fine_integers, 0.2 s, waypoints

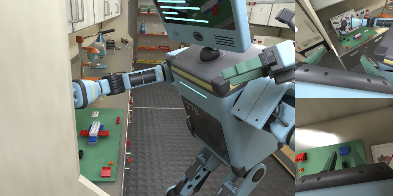R 662 -38 59, 13 43 -89, 95 -30 0, 45. L 252 262 417, 64 -58 -50, -77 -53 -36, 110. Base. Camera 619 610 551, -38 -84 -39, -92 39 5
66164,-3808,5879,-22689,-16647,-5378,4533,25235,26171,41727,21620,-14375,14751,11000,0,0,0

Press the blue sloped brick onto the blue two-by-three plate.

66204,-3673,5478,-22702,-16638,-5397,4533,25238,26196,41714,21615,-14371,14752,11000,3,7,0
